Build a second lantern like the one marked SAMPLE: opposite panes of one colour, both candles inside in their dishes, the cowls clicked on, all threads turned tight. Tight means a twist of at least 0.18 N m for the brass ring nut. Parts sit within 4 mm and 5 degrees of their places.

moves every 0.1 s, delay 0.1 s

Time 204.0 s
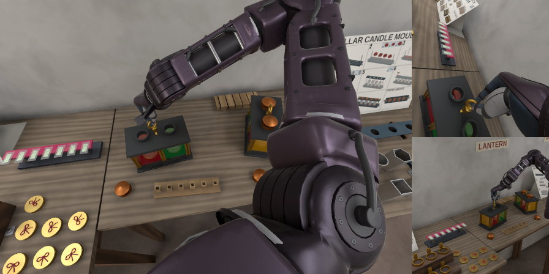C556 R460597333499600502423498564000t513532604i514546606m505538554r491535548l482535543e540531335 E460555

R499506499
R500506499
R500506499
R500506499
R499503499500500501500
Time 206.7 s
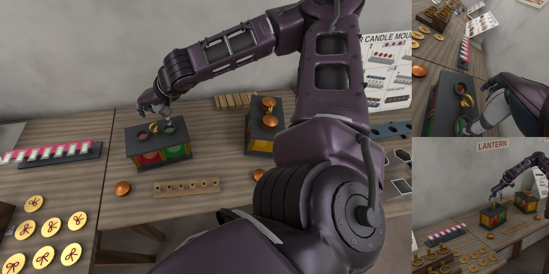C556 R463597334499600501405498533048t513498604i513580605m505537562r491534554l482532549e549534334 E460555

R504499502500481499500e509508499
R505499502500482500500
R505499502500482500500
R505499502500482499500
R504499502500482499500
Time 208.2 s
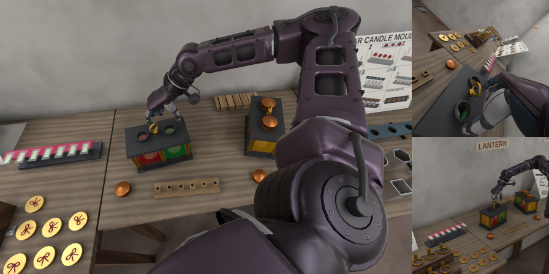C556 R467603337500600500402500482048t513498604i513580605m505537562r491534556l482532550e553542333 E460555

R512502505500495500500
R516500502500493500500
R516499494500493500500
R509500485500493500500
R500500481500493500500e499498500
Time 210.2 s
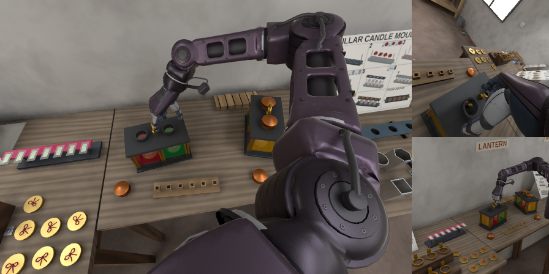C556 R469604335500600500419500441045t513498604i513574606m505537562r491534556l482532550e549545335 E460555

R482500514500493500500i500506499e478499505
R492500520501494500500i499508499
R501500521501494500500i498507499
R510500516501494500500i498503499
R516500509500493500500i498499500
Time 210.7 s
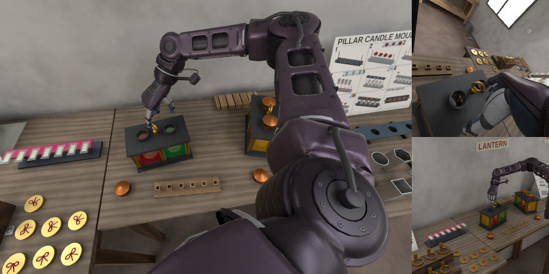C555 R465604342500600500427500432051t513498604i514585604m505537562r491534556l482532550e540545338 E460555

R518500499500493500500i498495501
R515500489500493500500i500493502
R506500482501493500500i502492503
R495500480501493499500i504496502
R484500485500492499500
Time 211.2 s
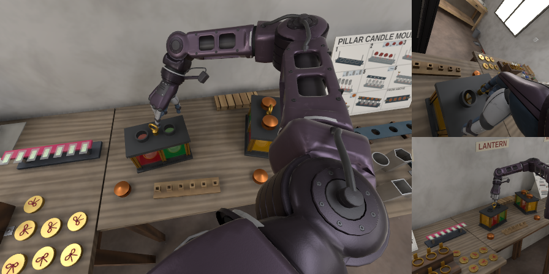C556 R470604339500600500435500424047t513498605i510578606m505537562r491534556l482532550e543546336 E460555

R478500494500492500500e476497504
R479500506500493500500i501505499
R483500515500494500500i500507499
R493500519500494500500i499507498
R502500520501493500500
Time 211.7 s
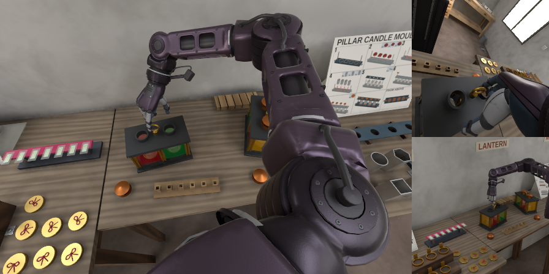C555 R462605341500600499445500416049t513498604i515582606m505537562r491534556l482532550e533546339 E460555

R512500514501493500500i498498500
R517500506500494500500i498495501
R517500495500494500500i499493502
R513500485500493500500i501492502
R502500480501492500500
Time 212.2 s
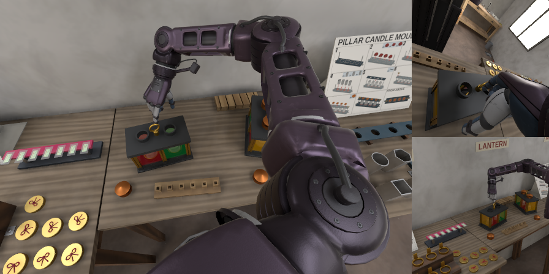C556 R468605344500600500455500411048t513498605i510581605m505537562r491534556l482532550e533547338 E460555

R491500480500492499500i503499500
R482500488500492499500i502503500
R478500495500493500500i501505500e474498501
R484500500i500507499
Ri499506499
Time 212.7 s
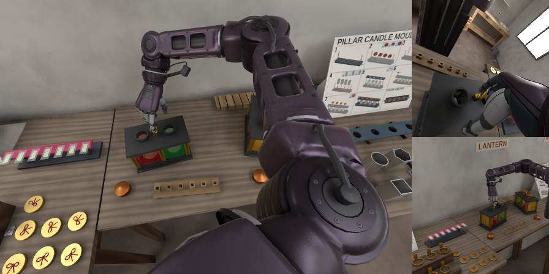C556 R462605339500600500467500406046t513498604i515577606m505537562r491534556l482532550e527547339 E460555

Ri498504499
R499499499i498502499
Ri498501499
R496499503500499500500i498500500
R492500511500496500500i498499500e483496499
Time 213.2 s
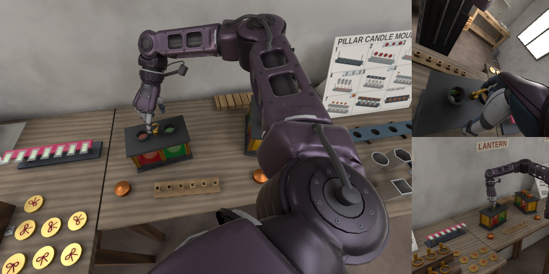C556 R461605339500600500467500406050t513498604i513584605m505537562r491534556l482532550e526546339 E460555

R493501516500494500500i498497501e475490499
R500500518500493499500i498494501e477481497
R510500514501494499500i499493501e490480497
R518499507501496500500i501492502e505486499
R519500495i502493502
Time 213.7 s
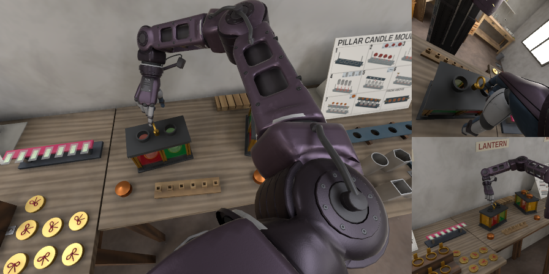C556 R462605346500600500476500403049t513498605i510583604m505537562r491534556l482532550e518541338 E460555

R516500485i503495501
R506500479
R496500478i504500500
R486499484i502504500
R479499493i501506500
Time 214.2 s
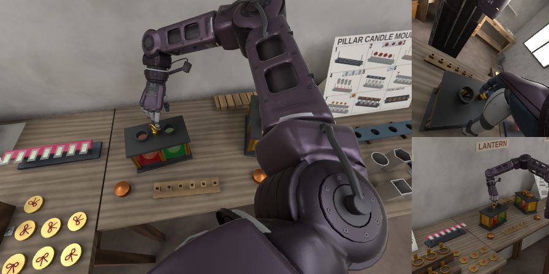C556 R465605340500600500477500403045t513498604i514574606m505537562r491534556l482532550e523538338 E460555

R479499502i499507499
R484500511i499507499
R494500517i497504499e487503499
R505500518i498500500e495500500
R514500512i498496501e507498501
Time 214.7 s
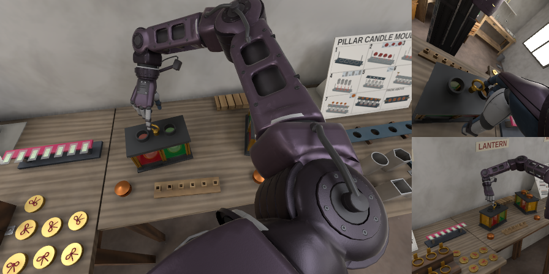C555 R459605344500600500477500403051t513498604i514587604m505537562r491534556l482532550e516540338 E460555

R519500503i499493501e515497502
R518500495i500492502
R513500490i502493501
R506500489i502498501
hold
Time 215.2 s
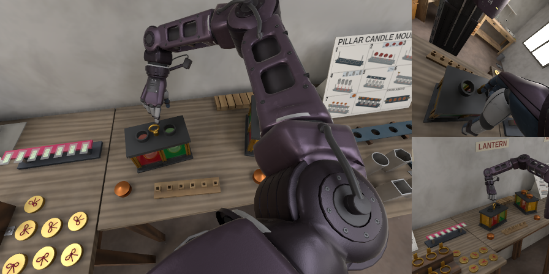C556 R466605344500600500476500403046t513498605i510576605m505537562r491534556l482532550e521538338 E460555

Ri503505500
Ri502507499
Ri502508499
Ri501510498
R500499494i501511498
R500499492i500512498
R499499490i500513498
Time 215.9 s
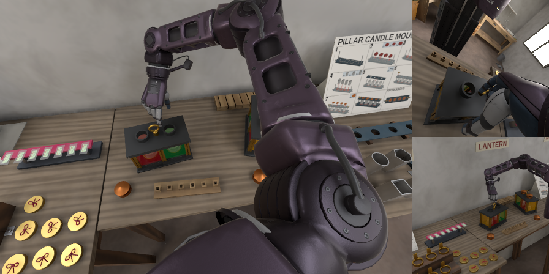C556 R466605344500600500477500403045t513498604i514574606m505537562r491534556l482532550e522538337 E460555

R498499489i500514497
R500499498500500500500i500516497
Ri499518496
Ri499518496
Ri499515495
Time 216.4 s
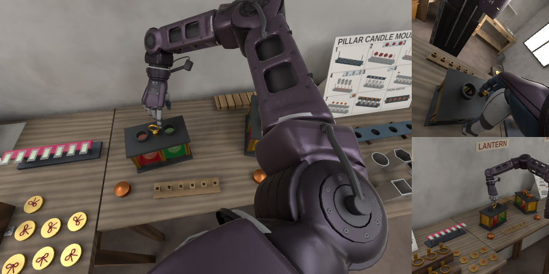C556 R466606343500600500477500403047t513498604i514578606m505537562r491534556l482532550e523538337 E460555

hold
R498498495i499515495
Rt500504500i499508497
R499496499t500512500i499492500
R500492502t500512500i499490500
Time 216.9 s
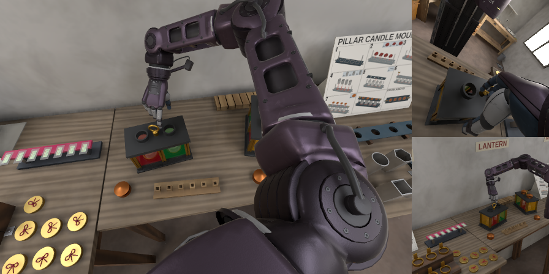C556 R466606343500600500477500403045t513500605i513578605m505537562r491534556l482532550e523538337 E460555

R500485505t500511500i500487500
R500479504t500510500i500489500e498487498
R498482498t500509500i500489500
R495490490t500508500i500488500
R493498485t500509500i500489500
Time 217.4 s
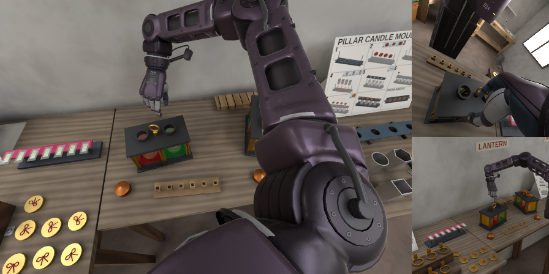C556 R466598345500600500477500403020t513516605i513561606m505537562r491534556l482532550e523534337 E460555

R492500484t500509500i500494500
R492500484t500502499i500496499
R492500485t501513496i502485495m500500499r500500498l500501499e500504501
R492500485t500502499i500497499m500500501r501500500l500501500
R493500485t501513496i502489496m500500499r500500499l500500499
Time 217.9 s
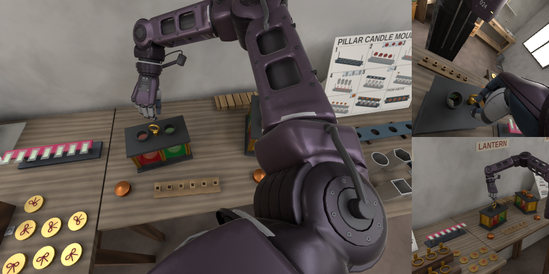C556 R462599338500600500477500403001t513528603i514546603m505537562r491534555l482533549e522534337 E460555

R495499489t502520491i503483491m500500497r500500498l501500498
R498499494t503525488i505478487m500500497
Rt499492503i498510503m500500501r500500501l500500501
Ri498511504
Rt500491503i498511504
